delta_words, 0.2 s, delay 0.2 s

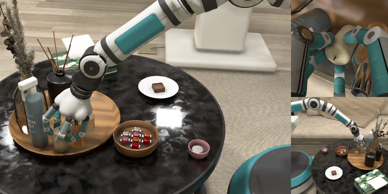R -213 694 799, -41 91 -5, 53 20 -83, 36, tips 0 -25 146, 25 -9 147, 15 22 146, -15 21 146, -26 -9 146. Camera 762, 3 57 82, 100 -4 0

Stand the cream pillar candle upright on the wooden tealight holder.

R left 2 up 48 near 2 tipaway 0 close 15t500508497i488505495m494490495r507490495l510503496
